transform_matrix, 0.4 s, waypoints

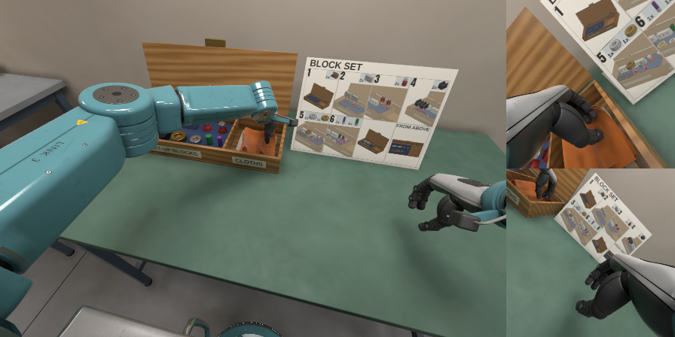R 418 -276 129, 0 0 -100, 100 0 0, 34, tips 15 22 124, 21 71 125, 4 72 125. L 683 78 63, 4 0 -100, -100 -3 -4, 22, tips 15 -28 124, 21 -65 125, 4 -65 125. Base. Head 12 48. Camera 149 17 492, 66 14 -74, 21 -98 0
right matrix: 0.003 1.000 0.001 0.418 1.000 -0.003 0.001 -0.276 0.001 0.001 -1.000 0.129; gripper: 0.034; thumb: 0.015 0.022 0.124; index: 0.021 0.071 0.125; middle: 0.004 0.072 0.125
left matrix: 0.029 -0.999 0.037 0.683 -1.000 -0.029 0.003 0.078 -0.002 -0.037 -0.999 0.063; gripper: 0.022; thumb: 0.015 -0.028 0.124; index: 0.021 -0.065 0.125; middle: 0.004 -0.065 0.125
base: 0.000 0.000 0.000
head: 0.211 0.836

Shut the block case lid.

right matrix: 0.003 1.000 0.001 0.418 1.000 -0.003 0.001 -0.275 0.001 0.000 -1.000 0.129; gripper: 0.035; thumb: 0.015 0.022 0.125
left matrix: 0.029 -0.999 0.037 0.691 -1.000 -0.029 0.003 0.078 -0.002 -0.037 -0.999 0.061; thumb: 0.015 -0.028 0.125
